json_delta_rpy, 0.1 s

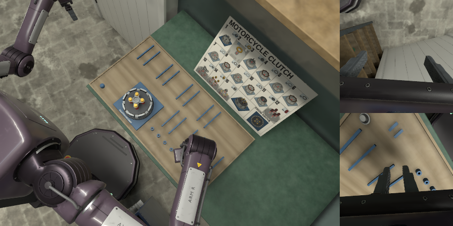R 335 -425 87, 0 1 -100, -70 71 0, 23. L 545 369 127, 0 1 -100, 50 87 0, 110. Base. Camera 221 -412 1056, 21 15 -97, 60 -80 1

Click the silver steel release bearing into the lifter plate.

{"right": {"position": {"x": -5.7, "y": -21.8, "z": -5.0}, "rotation": {"roll": -0.1, "pitch": -0.2, "yaw": 0.9}}}
